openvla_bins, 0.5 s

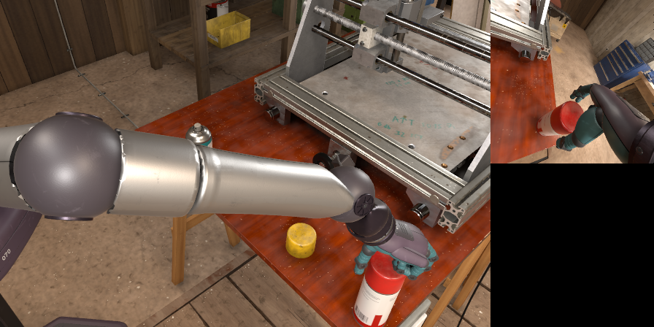R 247 176 750, 0 73 68, 100 -6 6, 86, tips 15 -5 124, 24 95 125, 6 96 126, -10 41 60, -22 40 54. Camera 804, 0 -73 -68

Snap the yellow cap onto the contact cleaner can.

119 102 120 128 126 126 218 128 130 128 128 128 128 128 127 128 128 128 129 128 128 130
